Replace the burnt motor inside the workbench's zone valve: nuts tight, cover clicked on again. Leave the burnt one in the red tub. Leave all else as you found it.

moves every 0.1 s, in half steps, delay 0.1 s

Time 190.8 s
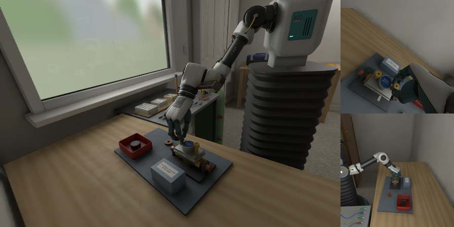C523 R508572368501600500418501442009t514535624i524556625m507560625r490543556l478542551e562548451

R501496503501620503500
R501496503503618502500t504519493
R501496503502616501500
R502496504502616501500
R502496504502614501500
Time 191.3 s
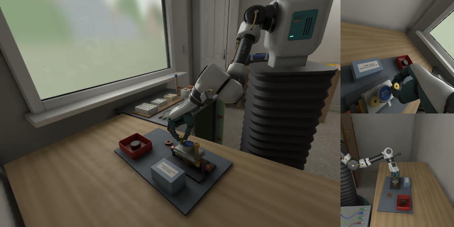C523 R507573368501600500404501529009t515534624i524556625m507560624r490543556l478542551e572546430

R503496502502606501500t502517494i497490496m499492497
R502496504502574501500t501507498i499496499m500497499
R504496505500530500500t500499500i500501500m500501500
R504496505500474500500t500497500i500503500m500503500
R503496502498428499500t500496500i500504500m500505500
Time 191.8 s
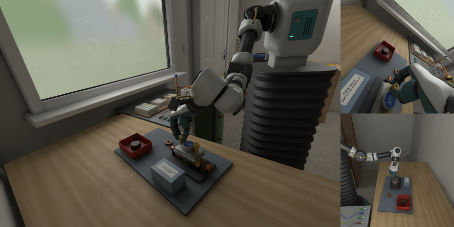C523 R507572368500600501438500578012t515532624i525558626m507561625r490543556l478542551e571531413

R503498502498398499500
R502496504500386500500i500502500m500501500
R502498504500384500500
R502496501499384502500
R502496501497384501500m500499500
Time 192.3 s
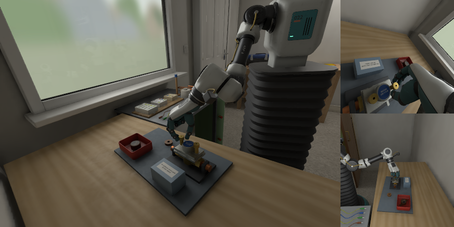C523 R508573368501600501400501502019t515529624i525562626m507564625r490543556l478542551e572546432

R502496501498382499500i500502500r500499502l500499501
R502496501500384500500i499502500m500501500r500500504l501498505
R502496501498384499500r500499503l500499504
R502494501498386499500r500498506l501498503
R502494501499394497500r500498505l501498503
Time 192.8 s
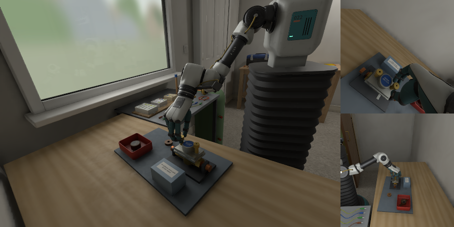C523 R507573369500600501445501416020t515529624i524564626m507564625r490542560l478540555e557546456

R502494501499400497500r500499505
R500494500499402497500r500500502
R500494500498402499500r500500502l500500501
R500496500498402499500l500500501
R500496500498400499500t500501500i500498499l500501502
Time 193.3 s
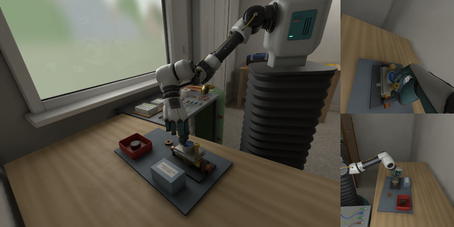C523 R507573369499600501527501404020t515529624i524564626m507565625r490540566l478538558e544534457

R503496499499422497500t500505500i500494499m500496500
R503494499498458499500i500495500
R503496502500486500500t500504500m500496500
Rt500499500i500501500m500496500
Rt500501500i500499500m499500500
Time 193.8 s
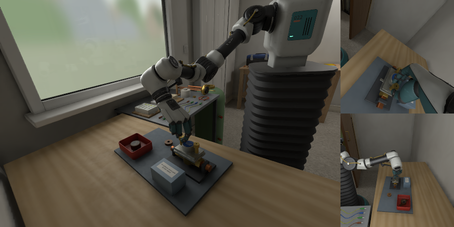C523 R507572368500600500566500425013t515532625i524560626m507561625r490540566l478539560e543528442

Rt501509497i499495498m499497498r500500499l501500499
Rt501516495i499492498m499494497r500500497l501500497
R502496501500510500500t501513496
R502496501502544501500t501513496r500500497l501500497
R503496502501578503500r500500497l501500497
R505494503499596502500i498493497r500500497
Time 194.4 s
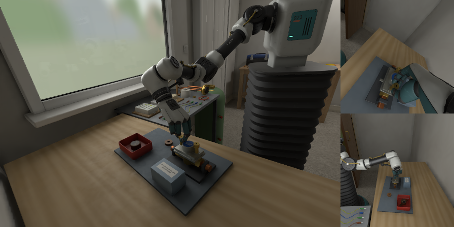C523 R507573368500600501557501418010t515534624i524559625m506559624r490540563l479539557e543529445

R503496502497598501500t501514495i498492497m500495498r500500497l500500498
R504496500498598499500t502515494i498491496m500493497r500501497l500500498
R504496500500600500500t503517494i498490497m500492497l500500498
R503496499500604500500r500501498l500501498
R503496499500608500500r500501498
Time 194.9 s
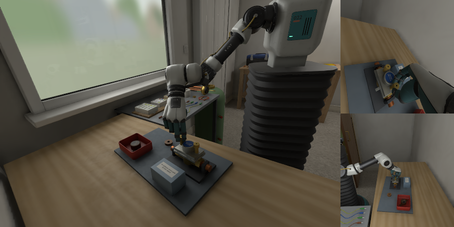C523 R507573369500600500470500405009t515535624i525559625m506560625r490541558l479539553e550541461

R503496499502614501500i497490496
R503496499502618501500
R503496499502620501500r499501499l500501499
R502496501502620501500
R502496501503616502500
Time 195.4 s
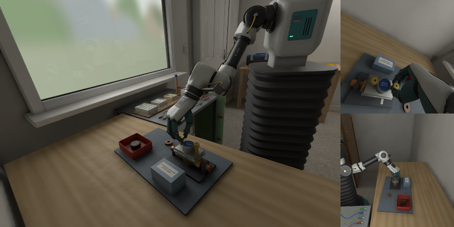C523 R508573368501600499407500462009t515535624i524559625m506559625r490542557l478541552e566549446

R502496501503618502500
R502496501502618501500
R502494501500614500500
R501494503500604500500t501514495i498492497m500495498r500501500
R502494504502568501500t500505498i499497499m500498499
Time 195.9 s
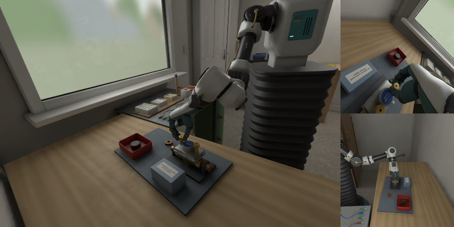C523 R507573368500600500418500557009t515535624i524559625m506559624r490542556l478541551e572539420

R502494504502524501500t500499500i500501500m500501500r500499500
R503496502500468500500t500498500i500503500m500503500r500499500
R503496502498426499500t501497500i500504500m500504500
R504496505498396499500
R502496504500388500500
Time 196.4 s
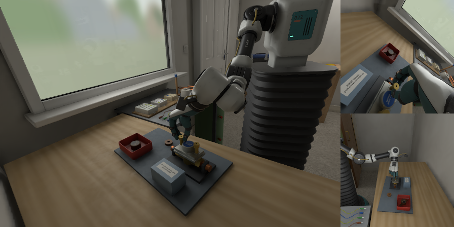C523 R507573368500600500422500562015t515532624i524562625m506562625r490542556l478541551e572537418

R502498501500386500500t500499500i500502500r500499502l500499501
R502498501500384500500m500501500r500499504l500499503
R502496501500384500500l501497504
R503496502500384500500t499499500r500500506l501499505
R503496502498384499500
